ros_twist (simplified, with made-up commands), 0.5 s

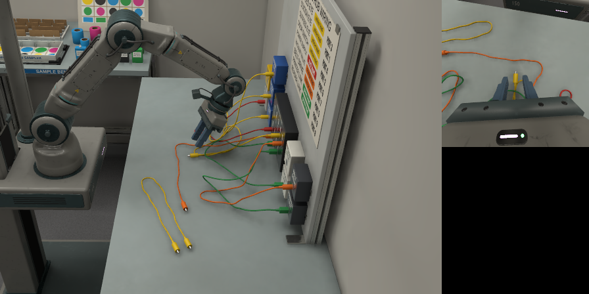R 504 13 66, -46 -14 -87, -30 95 1, 31. Base. Camera 495 -1257 968, 5 81 -59, 100 -3 4

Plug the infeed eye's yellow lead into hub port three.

twist: {linear: {x: 0.000, y: -0.001, z: -0.017}, angular: {x: -0.01, y: -0.01, z: -0.04}}
gripper: {position: 0.031}
cmd_vel: {linear: {x: 0.000, y: 0.000}, angular: {z: 0.000}}
